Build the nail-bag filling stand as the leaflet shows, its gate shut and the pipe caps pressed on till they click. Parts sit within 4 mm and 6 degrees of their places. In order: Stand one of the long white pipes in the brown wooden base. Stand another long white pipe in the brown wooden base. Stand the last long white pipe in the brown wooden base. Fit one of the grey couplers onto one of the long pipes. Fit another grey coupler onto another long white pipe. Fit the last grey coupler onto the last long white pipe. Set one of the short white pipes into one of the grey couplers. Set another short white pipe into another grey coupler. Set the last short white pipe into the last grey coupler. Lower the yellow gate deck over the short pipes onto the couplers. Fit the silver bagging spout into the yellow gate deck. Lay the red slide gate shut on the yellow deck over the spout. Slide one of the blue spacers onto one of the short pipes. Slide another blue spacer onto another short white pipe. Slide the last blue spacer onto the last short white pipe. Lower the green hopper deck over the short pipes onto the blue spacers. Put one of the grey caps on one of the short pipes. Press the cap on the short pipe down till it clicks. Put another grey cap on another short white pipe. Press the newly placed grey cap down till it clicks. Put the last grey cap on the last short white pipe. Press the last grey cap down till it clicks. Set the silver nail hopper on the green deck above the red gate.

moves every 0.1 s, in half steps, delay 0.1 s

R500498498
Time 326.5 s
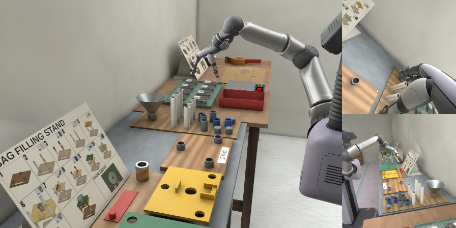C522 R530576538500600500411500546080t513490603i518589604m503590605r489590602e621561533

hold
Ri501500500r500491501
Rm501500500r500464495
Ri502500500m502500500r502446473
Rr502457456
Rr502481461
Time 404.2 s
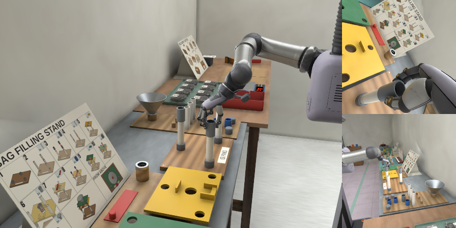C522 R532612499499600501400500495027t512518605i520557605m505557605r492536547e581555570

R500478498t500499500i500501500m500501500
R500456500t499498500i500502500m500502500
R502434512500502500500t500497500i500503500m500503500
R504424529500506500500t500496500i500504500m500504500
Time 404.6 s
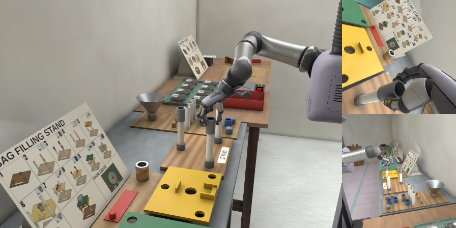C522 R532608499500600501400500495031t512515605i520559605m505559605r492536547e582553570

R504436563500514500500t500491500i500512500m500511500r500499504e542474543
R505460596500524500500t500493500m500510500e554490559
R507488623500532500500r500499504e564506571
R508506633500534500500t500499500m500503500r500499505e568512569
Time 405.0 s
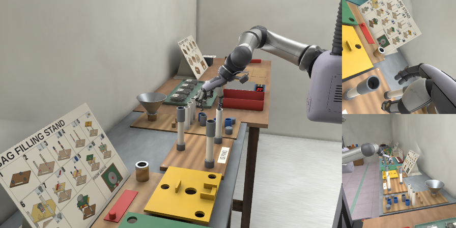C522 R533598510499600501400499504049t512508605i520570605m505569605r492535550e588548576

R508518633500536500500e570520568
R508526631500534500500r500500504e571524562
R508532631500536500500r500500502e570528556
R506534630500534500500e569530549
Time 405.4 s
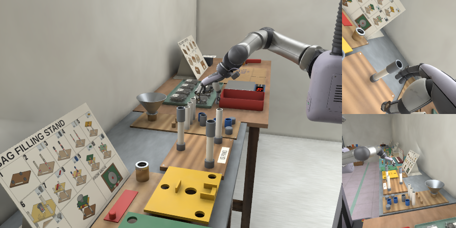C522 R534601533500600501403499524051t512507605i520571605m505571605r492534555e599551588

R506538629500536500500e565530540
R506538629500536500500e561530534
R507542627500536500500
R507544627500534500500
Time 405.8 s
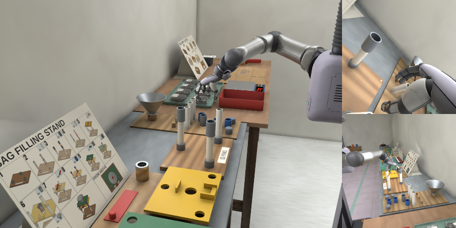C522 R535608555500600500410500544051t512507605i520571605m505571605r492534555e611556596

R507548625500534500500
R507552625500534500500
R507558621500536500500
R506566616500534500500
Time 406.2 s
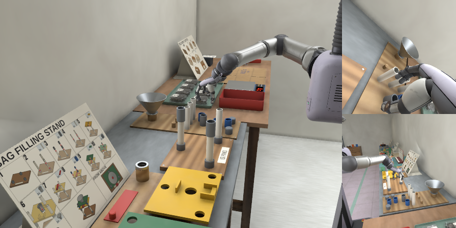C522 R536616577500600499421500561051t512507605i520571605m505571605r492534555e620560599

R505578600502528500500e515534506
R505586582502520500500e506534503
R504580551
R502564527
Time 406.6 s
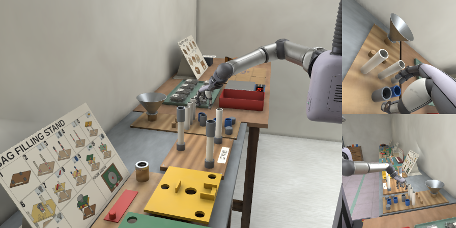C522 R537629594500600500431500573051t512507605i520571605m505571605r492534555e623565601

R501540506
R500520500500500500500
R500504498
hold
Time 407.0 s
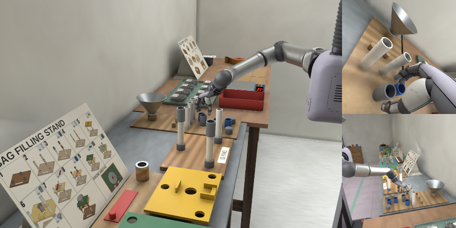C522 R537636596500600500432500573051t512507605i520571605m505571605r492534555e622568600

hold
R499514504t500503500i500496500m500496500
R498530510t500504500i500495500m500495500
R499546508i500495500m500495500
R499546504t500504500i500495500m500495500
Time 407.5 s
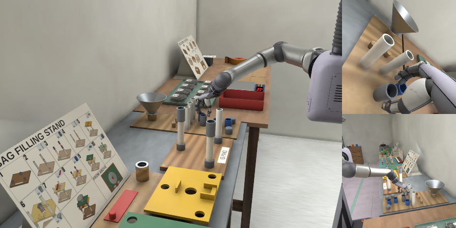C522 R537639597500600500432500573045t512510605i520567605m505567605r492534555e621568600

R500532500t500504500i500495500m500495500
Rt500504500i500495500m500495500
R502504498t500504500i500495500m500495500
Rt500505500i500495500m500495500
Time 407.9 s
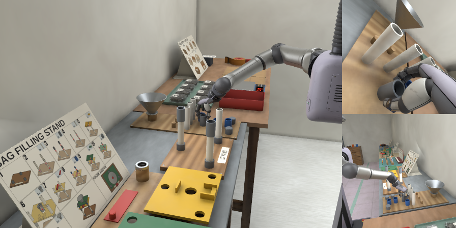C522 R537645597500600500432500573034t512514605i520561605m505561605r492534555e620570600

Rt500505500i500495500m500495500
Rt500501500i500495500m500495500
Rt500504499i500499499m500499499
Rt501511498i499497499m500497498r500500498
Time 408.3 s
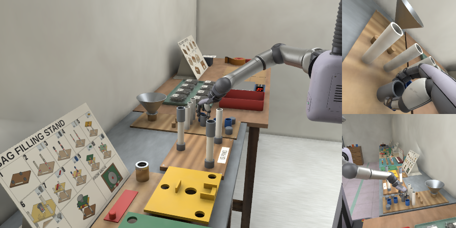C522 R537645597500600500432500573029t512515605i520557606m505557606r492534555e620570600

Rt502517496i499495498m500495497
R500496498m500494498r500500497
R500480498t501515497i499492498m500493498
R501458494500498500500r500500498
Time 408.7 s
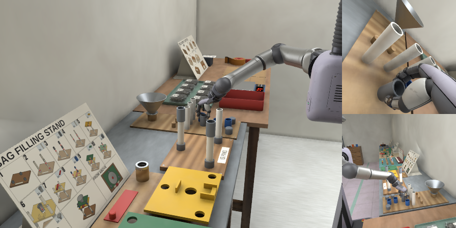C522 R537645597500600500432500573027t513518604i520558605m505558605r492534553e620570600

R502430484500488500500r500500498
R507408469500478498500
R510396449500468500500r500500498
R515396431500464500500e536476506
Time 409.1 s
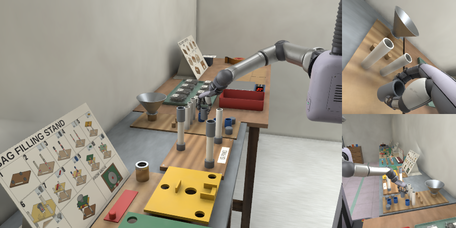C522 R537633595500600500427500568027t513518605i520558605m505557605r492534551e623567601

R517402418500460500500r500500498e534480505
R520408410500460500500e522484501
R519410404500460500500e512484500
R519416402500460500500r500501499e506480499
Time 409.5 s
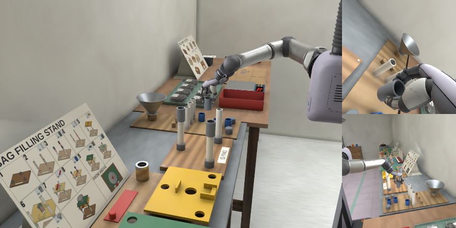C522 R540617581500600500413500550027t513518605i520558605m505557605r492534549e628563602

R522420398500460500500
R522424396500460500500
R523428394500460498500
R523434394500462500500r500501499
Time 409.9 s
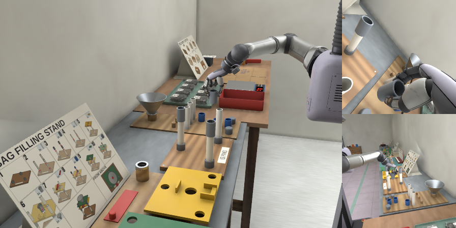C522 R544604564500600500404500528027t513518605i520558605m505557605r492535548e629559601

R519454404500472500500
R517476420500482500500
R510504447
R507522471
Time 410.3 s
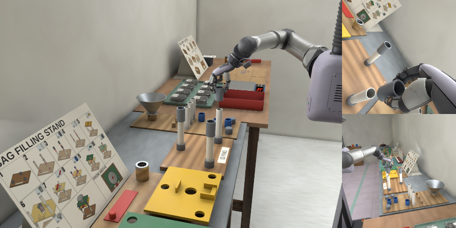C522 R547597549500600500401500513027t513518605i520558605m505557605r492536547e625554600

R502524488
hold
hold
R500500498
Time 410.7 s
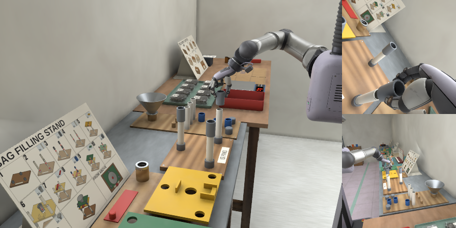C522 R547600547500600500401500512027t513518605i520558605m505557605r492536547e623554599

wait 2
R500502500498500500500
R498506500
R498510500
R498512500498500500500
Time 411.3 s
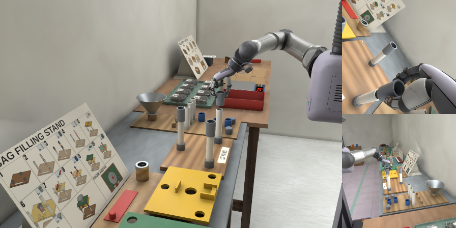C522 R547601547500600499401500512027t513518605i520558605m505557605r492536547e623555600

R498512498
R500512498
R500512498
R500514498
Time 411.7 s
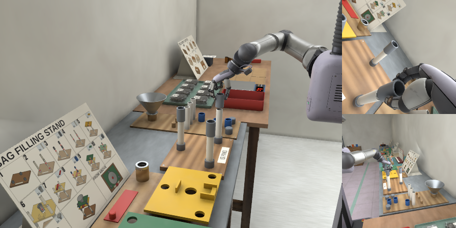C522 R547603547500600498401500512027t513518605i520558605m505557605r492536547e623556600

R500514498
R500512498
R500512498e500512502
R500512498t500515497
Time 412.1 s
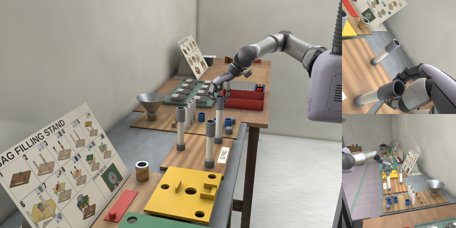C522 R547605547500600498401500512027t513518605i520558605m505557605r492536547e623556600

R500514498
R500512498
R500514498
R500512498
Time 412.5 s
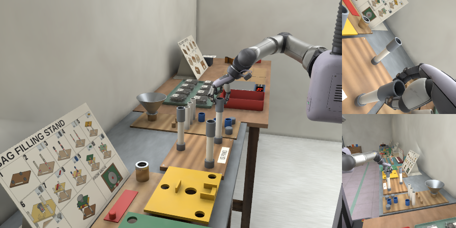C522 R547608547500600498401500512027t512518605i520557605m505558605r492536547e623558600

R500512498
R500512498
R500512498
R500514498
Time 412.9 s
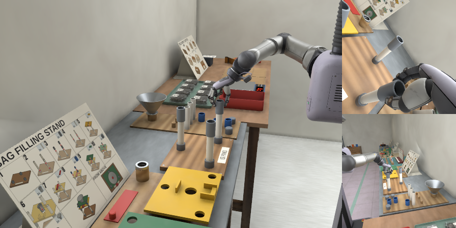C522 R547610547500600498401500512027t512518605i520557605m505558605r492536547e623559600

R500512498
hold
hold
hold
R500500498t501508498i500496499m500496499
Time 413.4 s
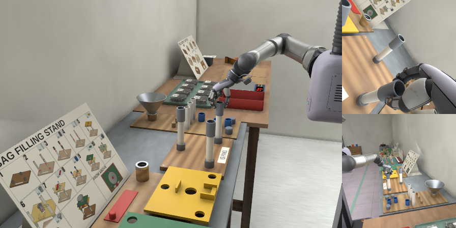C522 R547612547500600498401500512027t512518605i520557605m505558605r492536547e622559600

R498496498t500501500i500499500m500499500
R500478498t500499500i500501500m500501500
R498458500t500498500i500503500m500503500
R493438507500502500500t500497500i500504500m500504500
R482430522502504500500t500494500i500507500m500508500r500499502
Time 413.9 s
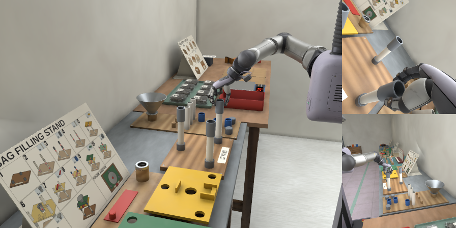C522 R547608547500600498401500512031t512516605i520560605m505560605r492536547e623558600

R464442547502506500500t501495500i500507500m500507500r500499504
R444464574502508500500t501497500r500499504
R429488594500510500500r500499505e494506499
R423506603500512500500r500499504e484512498
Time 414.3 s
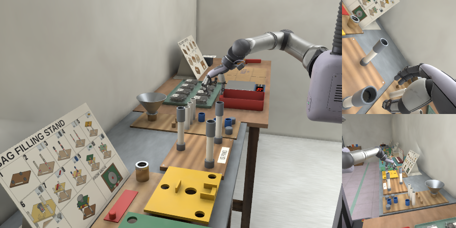C522 R541599556500600499401500516043t512511605i520567605m505567605r492535551e624555600

R421522603502512500500r500499504e478512497
R423530603502512500500r500500502e469510493
R426544598502512500500e465516492
R431556594502512500500
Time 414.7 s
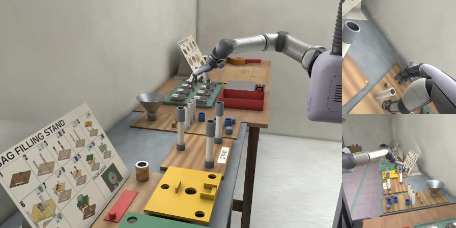C522 R527602574501600499403501522044t512510605i520567605m505567605r492534555e620557599

R441574578502512502500
R454586560502510502500
R472584534
R488568514
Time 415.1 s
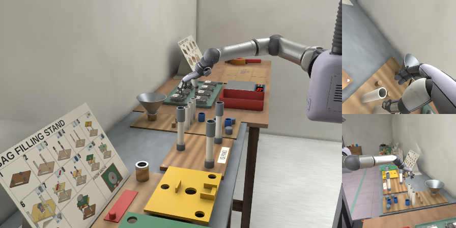C522 R518615587500600499404501529044t513510605i520567605m505567605r492534555e614560598

R497540504
R502518498
hold
hold
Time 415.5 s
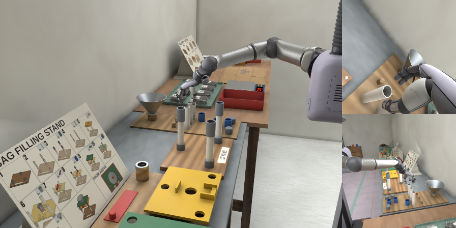C522 R517622588500600499404500529044t513510605i520567605m505567605r492534555e612563597

hold
R501514494t500505500i500495500m500495500
R501530494502500498500
R501550492t500505500i500495500m500495500
R501558496t500505500i500495500m500495500
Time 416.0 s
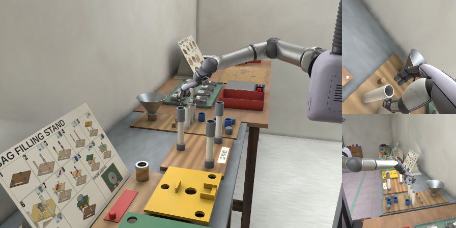C522 R517624588500600500404500529038t513514605i520564605m505564605r492534555e611564597

R501558496t500505500i500495500m500495500e492526499
R500548498t500505500i500495500m500495500e492524497
R500532498t500505500i500495500m500495500e494522497
Rt500505500i500495500m500495500e500508500
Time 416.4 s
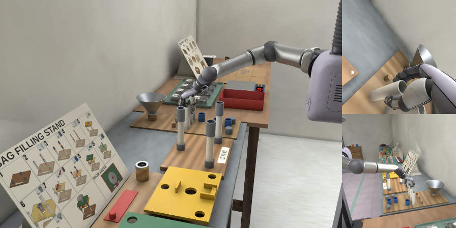C522 R517634588501600500404501529026t513519605i520558605m505558605r492534555e609567596

Rt500505500i500495500m500495500
Rt500503499i500499500m500499500
Rt501509497i499498499m500497498r500500499
Rt501514496i499495498m500495497r500500497
